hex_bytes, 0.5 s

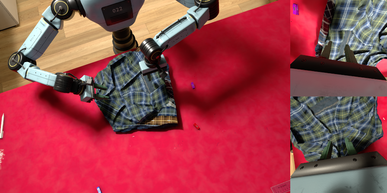R -287 1021 514, 65 75 12, 19 0 -98, 40. L -50 1000 580, 1 100 -1, -95 0 -31, 40. Camera 1108, -8 90 43, 100 9 0

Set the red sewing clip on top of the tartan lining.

AD67FD4CE800800800A1C7FD8044A5800800800A27
